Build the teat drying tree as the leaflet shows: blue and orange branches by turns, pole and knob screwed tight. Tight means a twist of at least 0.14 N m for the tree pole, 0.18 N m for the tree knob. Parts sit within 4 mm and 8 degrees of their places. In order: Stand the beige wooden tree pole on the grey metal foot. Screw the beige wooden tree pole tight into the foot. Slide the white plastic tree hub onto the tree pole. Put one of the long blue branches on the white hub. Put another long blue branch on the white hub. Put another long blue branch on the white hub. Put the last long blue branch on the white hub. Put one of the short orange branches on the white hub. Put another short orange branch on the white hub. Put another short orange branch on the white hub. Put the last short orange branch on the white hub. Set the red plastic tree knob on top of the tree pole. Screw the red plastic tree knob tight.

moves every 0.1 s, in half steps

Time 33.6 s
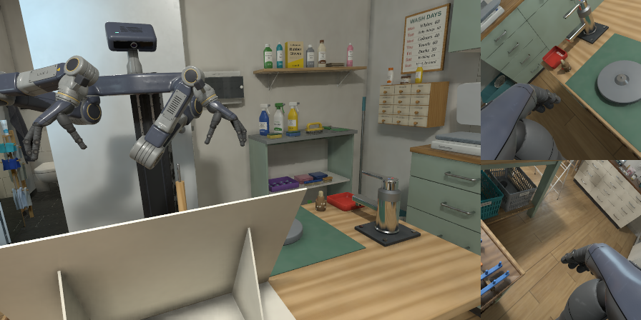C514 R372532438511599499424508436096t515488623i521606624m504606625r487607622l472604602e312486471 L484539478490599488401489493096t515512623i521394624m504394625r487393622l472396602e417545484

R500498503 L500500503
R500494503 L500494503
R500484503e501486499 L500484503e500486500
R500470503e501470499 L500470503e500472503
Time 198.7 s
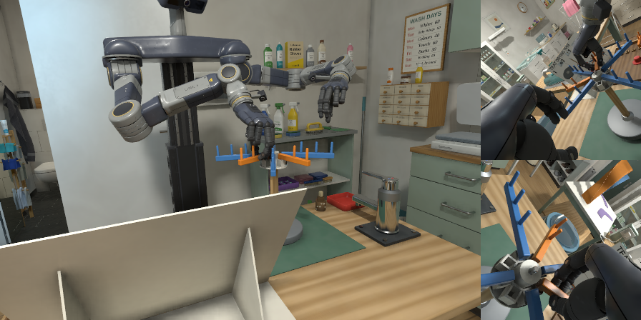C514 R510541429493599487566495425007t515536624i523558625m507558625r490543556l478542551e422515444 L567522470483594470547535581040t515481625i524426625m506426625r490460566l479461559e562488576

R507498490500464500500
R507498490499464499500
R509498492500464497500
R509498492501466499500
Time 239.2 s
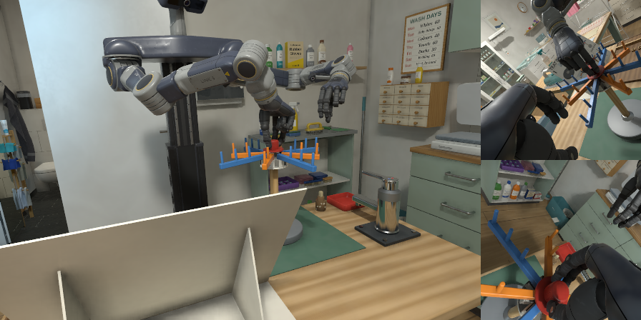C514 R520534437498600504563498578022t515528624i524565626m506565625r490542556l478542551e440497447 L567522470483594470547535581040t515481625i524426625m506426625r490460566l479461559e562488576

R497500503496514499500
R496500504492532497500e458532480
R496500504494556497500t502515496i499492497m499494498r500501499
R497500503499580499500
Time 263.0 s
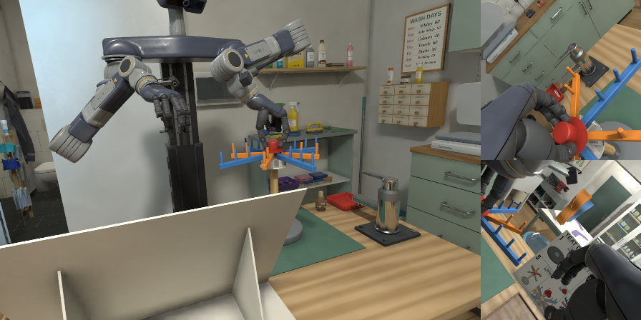C514 R458522425519595474568468434037t515521624i524572625m507572625r490540566l479539559e369530458 L520535437500600500401500483025t515475625i524436626m506435626r490460566l478461560e543460486

Lt501486497i500503499m500505498r500500498l501500498
Lt501482495i499505498m500507497r500500497
L500498503500502500500t501487497i499505499m500506498l501500497
L500500503500512500500m500507498r500500497
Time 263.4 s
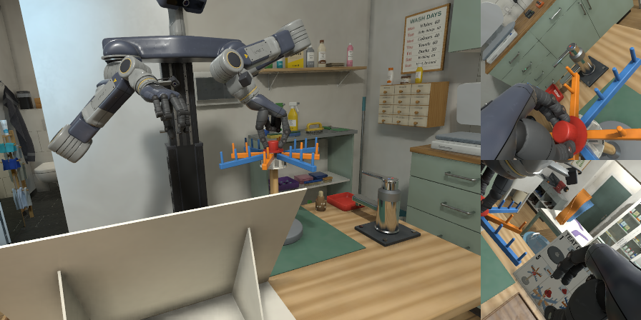C514 R457522425519595474568468434037t515521624i524572625m507572625r490540566l479539559e369530458 L520535437500600500401500485023t516472624i524435625m506435625r490460563l479461557e543460486

L501500501500528500500r500500497l501500497
L501500501500560500500r500500497e522478529
L501500501499592501500
L500500503499606501500r500499497l500500498
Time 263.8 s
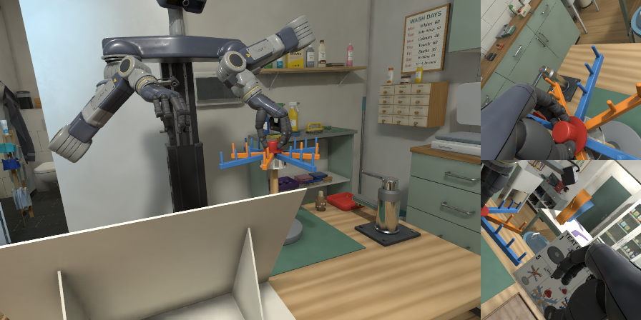C514 R457521425519595474568468434037t515521624i524572625m507572625r490540566l479539559e369530458 L520535437500600500407500537022t516473624i523435625m506436626r490460560l479461555e548457493

L500500503499608501500t500486496i499506498m500507497l500500498e574522584
L500500503499606501500t500484496i499507498m500508497l500500498e575544594
L500500503499602501500t500483495r499499498l500499498e568560598
L499500501500594500500
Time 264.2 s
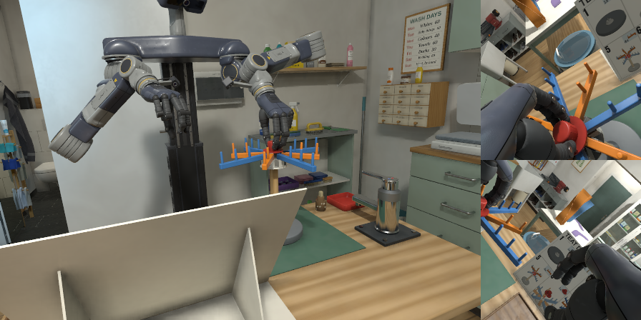C514 R458521425519595474568468434037t515521624i524572625m507572625r490540566l479539559e369530458 L520535437500600501460500592022t516473624i523435625m507436625r490459557l479460552e563463512

L499500501500584500500
L497500503500580503500r500498499l500499499
L499500501500574503500
L499500501500570503500
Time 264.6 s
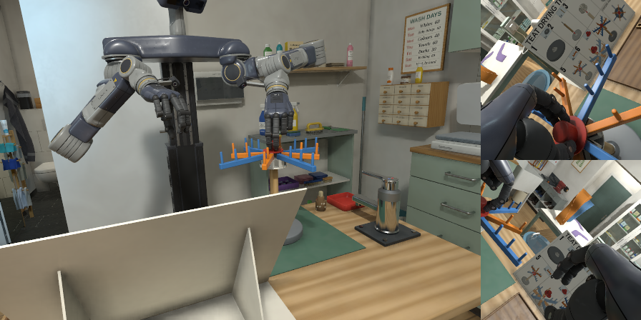C514 R458522425519595474568468434037t515521624i524572625m507572625r490540566l479539559e369530458 L520535437501600501517499598022t516472624i523435625m507436626r490457556l478459551e568468525

L500498503500570503500
L499498501499572501500e506548503
L499498501499574501500e499550487
L499498501500578500500
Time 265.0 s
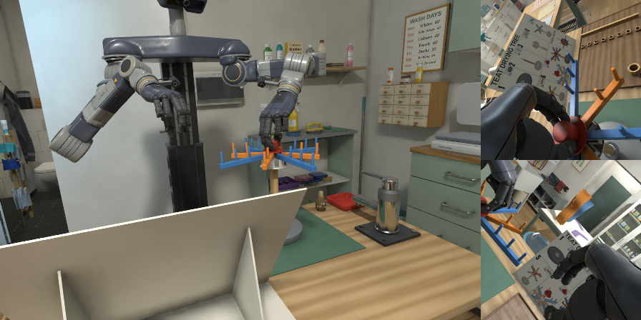C514 R458522425519595474568468434037t515521624i524572625m507572625r490540566l479539559e369530458 L520535437500600500566500575022t516472624i523435625m507435626r490457556l478459551e570477526

L499498501499588499500e486552449
L499498501499602499500
L499498501500610500500e464518406
L499498501500612500500
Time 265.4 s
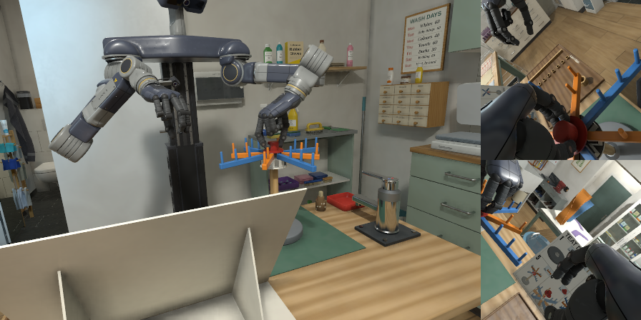C514 R458522425519595474568468434037t515521624i524572625m507572625r490540566l479539559e369530458 L520535437500600500600500509022t516472624i524435625m507435626r490457556l478459551e565486512

L499498501500612500500e443490396
L499498501499608499500t499484496i499508498
L499496501500594497500e439482420
L500496503500572497500
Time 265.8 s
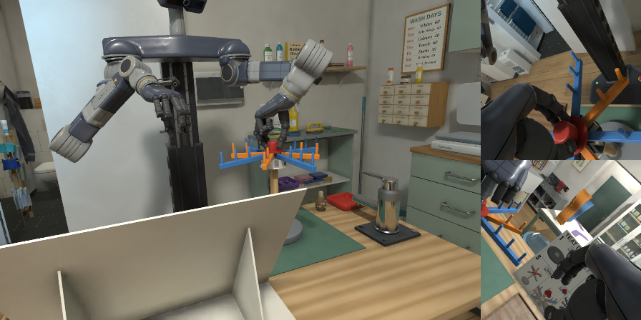C514 R458522425519595474568468434037t515521624i524572625m507572625r490540566l479539559e369530458 L520535437499600500579501439022t516472625i524435625m507435626r490457556l478459551e553484493

L500498503500542497500
L500496503500516497500
Lt498486496i499507498
Lt498489497i499505498m499506497l500499500
